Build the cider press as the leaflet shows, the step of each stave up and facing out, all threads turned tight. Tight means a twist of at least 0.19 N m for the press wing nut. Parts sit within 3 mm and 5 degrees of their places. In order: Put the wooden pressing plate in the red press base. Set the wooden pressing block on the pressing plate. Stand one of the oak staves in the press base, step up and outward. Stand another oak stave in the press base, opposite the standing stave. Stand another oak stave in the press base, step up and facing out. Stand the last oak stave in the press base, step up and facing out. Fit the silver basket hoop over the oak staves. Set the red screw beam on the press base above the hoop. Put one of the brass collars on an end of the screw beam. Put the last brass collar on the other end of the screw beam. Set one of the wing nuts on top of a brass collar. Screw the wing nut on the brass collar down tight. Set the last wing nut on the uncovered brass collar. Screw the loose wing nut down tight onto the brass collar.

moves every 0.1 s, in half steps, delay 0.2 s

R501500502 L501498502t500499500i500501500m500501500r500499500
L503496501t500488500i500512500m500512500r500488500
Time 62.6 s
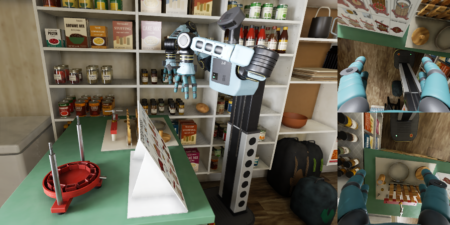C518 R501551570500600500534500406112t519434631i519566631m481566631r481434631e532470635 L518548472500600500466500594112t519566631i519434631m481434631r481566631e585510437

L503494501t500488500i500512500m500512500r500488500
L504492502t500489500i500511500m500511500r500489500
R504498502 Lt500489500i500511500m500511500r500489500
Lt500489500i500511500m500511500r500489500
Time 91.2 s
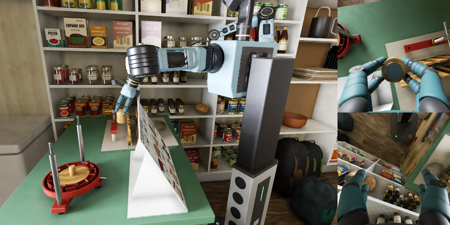C518 R565536577500600500420500440112t519434631i519566631m481566631r481434631e637456567 L443574479462592501501500600027t519522629i519478630m481477630r481523630e483511405

L467498363500494500500
L463498363498494501500e583496463
L458496364498494501500e570496472
L453496367498492501500e554498480
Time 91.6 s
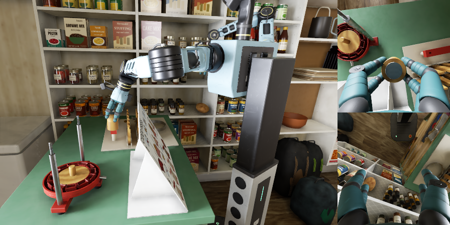C518 R565536577500600500420500440112t519434631i519566631m481566631r481434631e637455567 L438574456463593500498499600027t519522629i519478630m481477630r481523630e501510393

L449496368500492500500e540500487
L447496369e524502493
L445498370500494500500e512504497
L445500373498494501500e500504500
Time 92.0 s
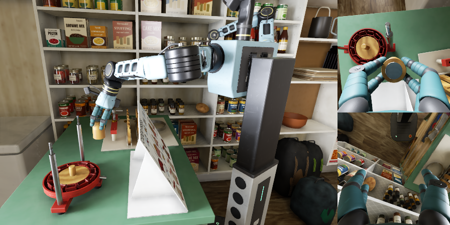C518 R565536577500600500420500440112t519434631i519566631m481566631r481434631e637455567 L430574433463593498494499600027t519522629i519478630m481477630r481523630e511510389

L449512387498494501500e488506503
L460534409498494501500e480510506
L473550436e480514506
L485554464498496501500e485516506
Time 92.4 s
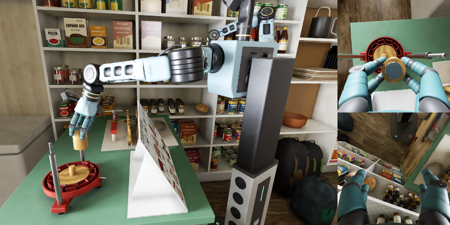C518 R565536576500600500420500440112t519434631i519566631m481566631r481434631e637456567 L421575412464593497491499600027t519522629i519478630m481477630r481523630e512511389

L494544485
hold
hold
hold
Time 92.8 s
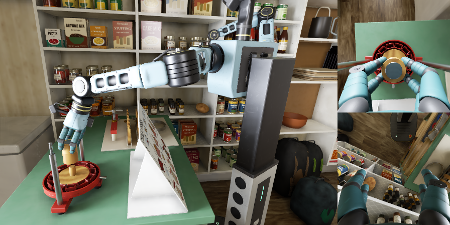C518 R565536576500600500420500440112t519434631i519566631m481566631r481434631e637456567 L417583403464593496489500599027t519522629i519478630m481477630r481523630e510513390

hold
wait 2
L504498502m500540476r500459476
L505498504
hold
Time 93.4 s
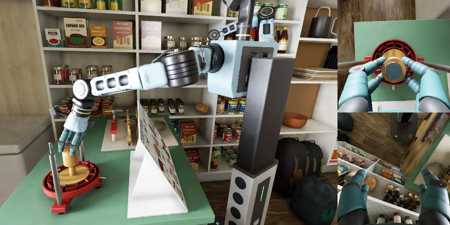C518 R565536577500600500420500440112t519434631i519566631m481566631r481434631e637455567 L417585403463593496488500599027t519522629i519478630m481477630r481523630e509513390

hold
hold
L503508501501500497500
L503518501499502496500
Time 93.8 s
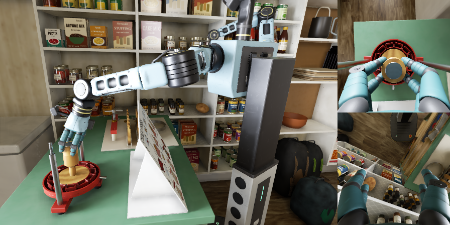C518 R565536577500600500420500440112t519434631i519566631m481566631r481434631e637455567 L417585404463593496488500599027t519522629i519478630m481477630r481523630e509513390

L501528502
L501534502
L503538501
L504538499
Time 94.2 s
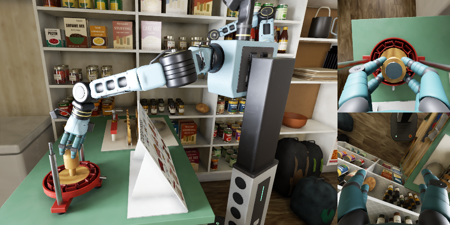C518 R565536577500600500420500440112t519434631i519566631m481566631r481434631e637455567 L417588404465594496489500599027t519522629i519478630m481477630r481523630e508514390

L504534499
L503530501e495510503
Le497508502
L503508501
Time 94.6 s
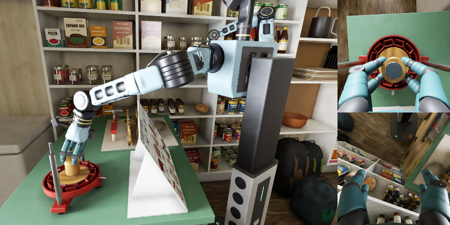C518 R565536577500600500420500440112t519434631i519566631m481566631r481434631e637455567 L417595404465594496489501599027t519522629i519478630m481477630r481523630e506514391

hold
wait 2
Lt500487496i500521492m500523491r500477491
Lt500499500i500499500m500499500r500499500
Lt500502500i500498500m500498500r500502500
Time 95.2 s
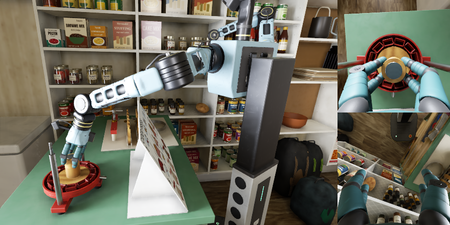C518 R565536577500600500420500440112t519434631i519566631m481566631r481434631e637456567 L417597404465594496489501599028t519522629i519478630m481477630r481523630e505515392

Lt500504500i500497500m500497500r500504500
Lt500506500i500495500m500495500r500506500
Lt499507501i500494500m500494500r500506500
Lt499504501m500496500
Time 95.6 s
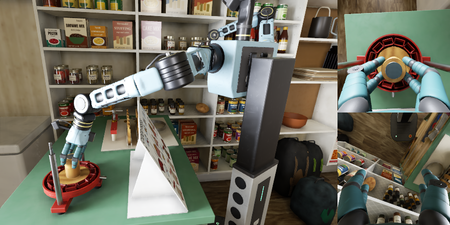C518 R565536577500600500420500440112t519434631i519566631m481566631r481434631e637456567 L417597404465594496489501599035t519526630i519474630m481474631r481526631e505515392

Lr500502500
L504490499i500499501
L504476499
L504452502499506498500t500489500i500511500m500511500r500489500
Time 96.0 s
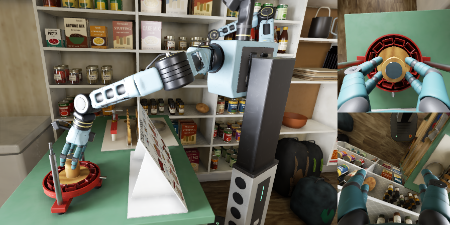C518 R565536577500600500420500440112t519434631i519566631m481566631r481434631e637456567 L417597404465594496489501599045t518531631i519469630m481469631r481531631e505515392

L506426505499516496500i500512500e517490493
L511416519500528493500t500489500i500511500m500511500r500489500
L519420538502536492500t500494498i500511497m500511497r500490497
L528442559500540490500t500484494i500526489m500525490r500475490
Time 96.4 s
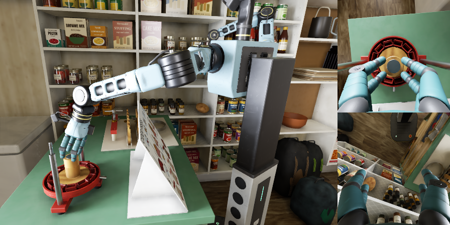C518 R565536577500600500420500440112t519434631i519566631m481566631r481434631e637456567 L417588405466594497494501600027t518521631i519478631m481478631r481522631e507514391

L534468578500544490500t500500501i500501501m500501501r500499501
L540488591499546488500t500495499i500508497m500508498r500492498e494496502
L542502597498546489500t500507503i500488504m500490504r500510504e485500506
L544506596497546488500i500491503m500492503e478498507
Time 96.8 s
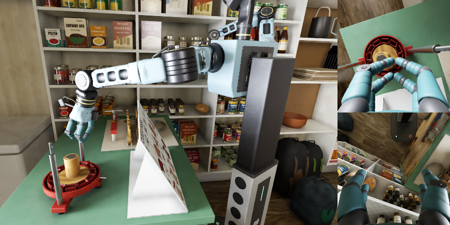C518 R565536577500600500420500440112t519434631i519566631m481566631r481434631e637455567 L421579415472596504517501598004t518513629i519492628m481491628r481509628e509511390

L544508596497546488500t500505502r500508503e477496509
L544510596497546488500e469496511
L543508599496546491500e467500515
L545508598496546491500
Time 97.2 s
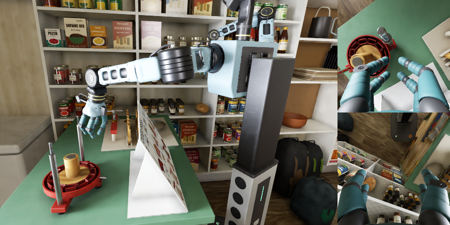C518 R565536577500600500420500440112t519434631i519566631m481566631r481434631e637456567 L428581431480598509543501590018t518517631i519483631m481484631r481516631e506511391

L545508598494546492500
L545510598493546490500
L545508598493546490500
L545508598493546490500e443504537
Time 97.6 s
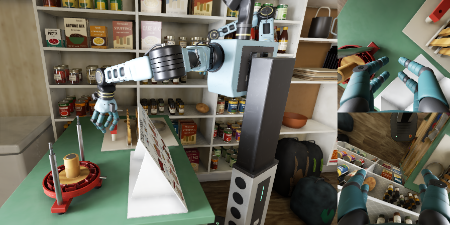C518 R565536577500600500420500440112t519434631i519566631m481566631r481434631e637455567 L435583448488599510565501576019t518517631i519483631m481483631r481517631e500510394

L544508596493546493500
L544508596491546494500
L545508598491546494500
L544508596492544496500
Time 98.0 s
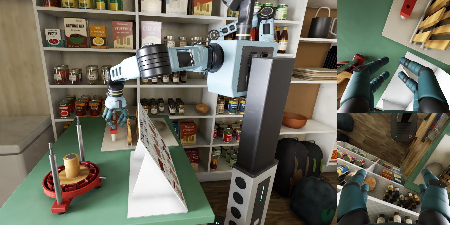C518 R565536577500600500420500440112t519434631i519566631m481566631r481434631e637455567 L442584464495600507583500555019t518517631i519483631m481483631r481517631e490510400

L540510591492542496500
L533514574493536497500
L524522549493528497500
L515520526496518498500
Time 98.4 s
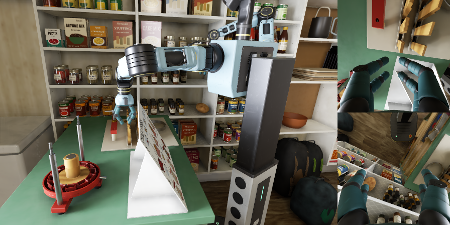C518 R565536577500600500420500440112t519434631i519566631m481566631r481434631e637455567 L449586480499600502595500533019t518517631i519483631m481483631r481517631e479510409

L508514509499510498500
hold
hold
hold
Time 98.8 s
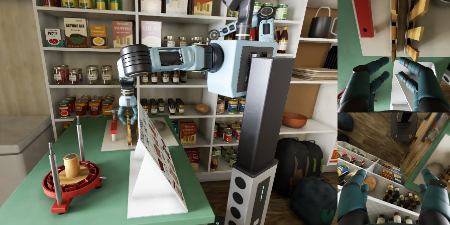C518 R565536577500600500420500440112t519434631i519566631m481566631r481434631e637455567 L451589485500600500597500522019t518517631i519483631m481483631r481517631e474511416

L503498501
L503500501
L503510501
L502524499501500502500
L501532497
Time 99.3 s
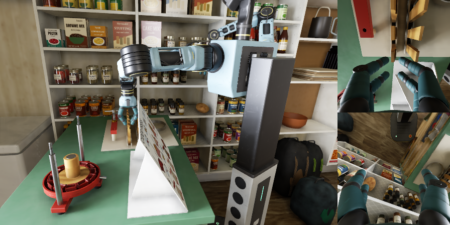C518 R565536577500600500420500440112t519434631i519566631m481566631r481434631e637455567 L451590485501600500598499522019t518517631i519483631m481483631r481517631e474511416

L501534497t500495500i500505500m500505500r500495500
L503526498
L503516498t500495500i500505500m500505500r500495500
Lt500499500i500502500m500502500r500498500
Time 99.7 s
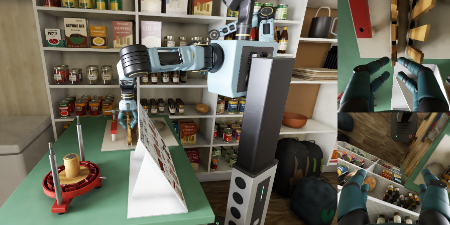C518 R565536577500600500420500440112t519434631i519566631m481566631r481434631e637455567 L451595485500600500598500522014t518515631i519484631m481485631r481515631e474512417

L502502499t500492497i500512495m500513495r500488495
Lt500499500i500501500m500502500r500499500
Lt500492497i500512495m500512495r500489495
Lt500485493i500522488m500519489r500481490
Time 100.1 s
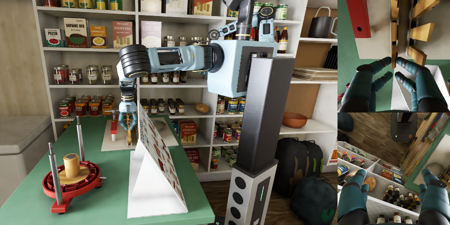C518 R565536577500600500420500440112t519434631i519566631m481566631r481434631e637455567 L451597485500600500598500522005t518511630i519489630m481493629r481508629e473512417

Lt500483491i500527484m500523486r500477486
L504490499t500486493i500523487m500518489r500482489
L504472499i500522488m500517490r500483490
L503446498500494500500t500487494i500521489r500483491
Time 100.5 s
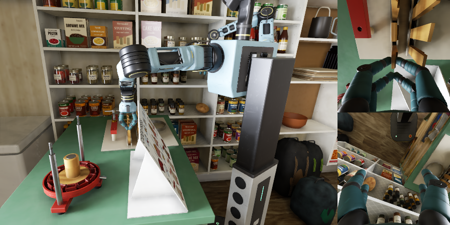C518 R565536577500600500420500440112t519434631i519566631m481566631r481434631e637455567 L451597485500600500598500522003t518509630i519490630m481495629r481505629e473512417

L501416494500480500500m500517491
L496398483500468500500m500516491r500484491
L488394465500458500500e531496464
L479406441500452500500e540500456
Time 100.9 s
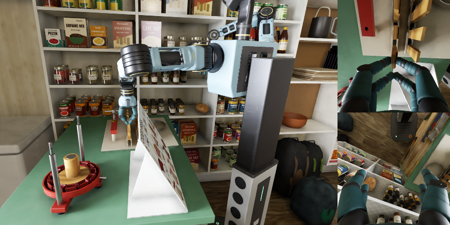C518 R565536577500600500420500440112t519434631i519566631m481566631r481434631e637455567 L451587484500600501596500528003t518509630i519490630m481495629r481506629e475511415

L469426419500450500500e547506451
L462446402499450498500t500488495i500520490r500484492
L458460393499450498500
L456468389497450499500
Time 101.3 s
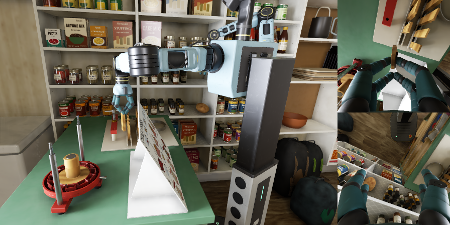C518 R565536577500600500420500440112t519434631i519566631m481566631r481434631e637455567 L446572474499600501585500552003t518509630i519490630m481495629r481506629e481510407

L456470389498450501500m500515492r500485492
L456470389498450501500t500489495i500519491m500514492r500486492e538506474
L458470388498450501500i500518491m500513493r500486493
L458472388498450501500r500487493
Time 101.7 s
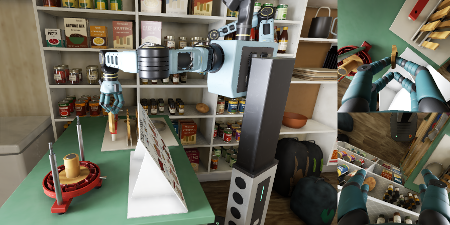C518 R565536577500600500420500440112t519434631i519566631m481566631r481434631e637456567 L439567456500600501567499575003t518510630i519490630m481495629r481506629e490511400

L458472388498450501500
L456470389500450500500
L456470389500450500500e505502497
L461474401498456501500
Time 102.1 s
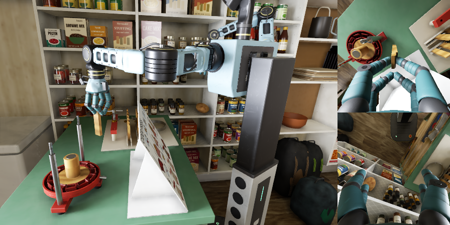C518 R565536577500600500420500440112t519434631i519566631m481566631r481434631e637455567 L431562437500600501542499591003t518510630i519490630m481495629r481506629e495511396

L470480421498466501500i500517492
L481486447498476501500
L491490472
hold
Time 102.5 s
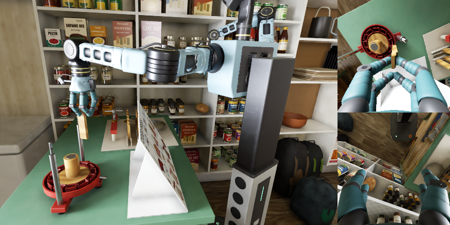C518 R565536577500600500420500440112t519434631i519566631m481566631r481434631e637455567 L424558422500600501520499598003t518510630i519490630m481495629r481506629e496511396

hold
hold
L502512499498500501500
L501530497497500502500
L501562497
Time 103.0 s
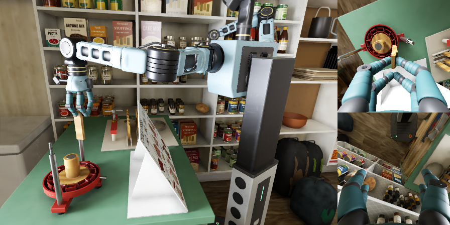C518 R565536577500600500420500440112t519434631i519566631m481566631r481434631e637455567 L423558420500600501516499599003t518510630i519490630m481495629r481506629e496511396

L501586497e497512502
L502600499
L502598499500500500500
L504580499
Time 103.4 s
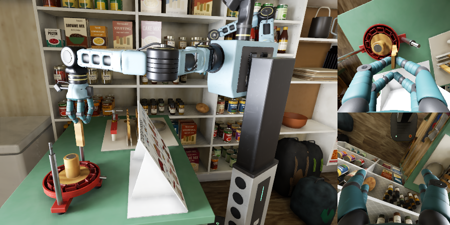C518 R565536577500600500420500440112t519434631i519566631m481566631r481434631e637455567 L423566419499600499516501599003t518510630i519490630m481495629r481506629e496511396

L504560499
L504544499
L504538499
L504532499
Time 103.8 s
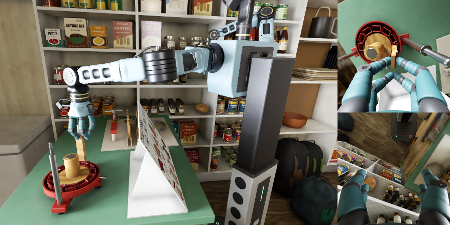C518 R565536577500600500420500440112t519434631i519566631m481566631r481434631e637455567 L423581419500600499516501599003t518510630i519490630m481495629r481506629e495513396

L503528498e495510503
L503518498
Lt500490496m500512494r500488494
hold
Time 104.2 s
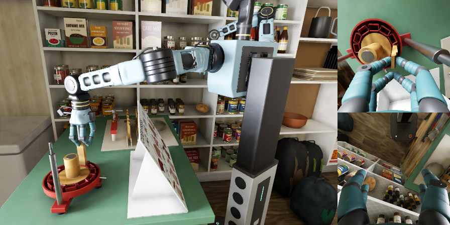C518 R565536577500600500420500440112t519434631i519566631m481566631r481434631e637455567 L423587419500600499516501599003t518510630i519490630m481495629r481506629e494513397

hold
L503498501t500492497i500513494m500509495r500491495
Lt500497499i500504498m500503498r500497498
Lt500501500i500499500m500499500r500501500
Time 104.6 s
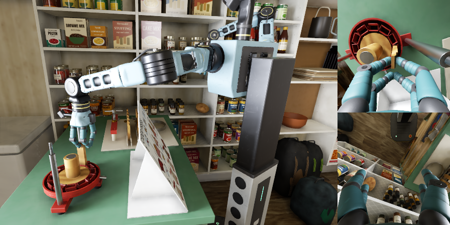C518 R565536577500600500420500440112t519434631i519566631m481566631r481434631e637455567 L423589419499600499516501599004t518510630i519490630m481494629r481506629e494514397

Lt500503500i500497500m500497500r500503500
Lt500505500i500496500m500495500r500505500
Lt500507500i500494500m500492501r500507501
Lt500504500i500496500m500492501r500507501
Lm500494501r500506501
L503496501r500504501
